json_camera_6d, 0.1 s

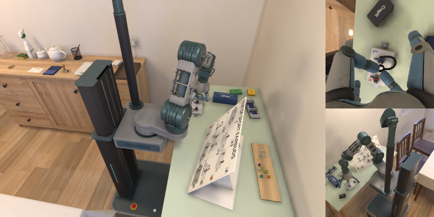R 222 -60 1286, -7 66 75, 72 55 -43, 9, tips 0 -14 127, 98 0 155, 0 14 127, -97 0 156. Base. Camera 864, -5 -75 -66
{"arm": {"position": [0.222, -0.060, 1.286], "rotation": [0.695, -0.507, 0.510, 0.716, 0.552, -0.427], "gripper": 0.009, "thumb": [0.000, -0.014, 0.127], "index": [0.098, 0.000, 0.155], "middle": [0.000, 0.014, 0.127], "ring": [-0.097, 0.000, 0.156]}, "base": [0.000, 0.000, 0.000]}

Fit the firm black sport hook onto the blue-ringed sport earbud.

{"arm": {"position": [0.222, -0.053, 1.291], "rotation": [0.694, -0.509, 0.510, 0.717, 0.553, -0.425], "gripper": 0.000, "thumb": [0.000, -0.010, 0.124], "index": [0.097, 0.000, 0.156], "middle": [0.000, 0.009, 0.122], "ring": [-0.097, 0.000, 0.156]}, "base": [0.000, 0.000, 0.000]}
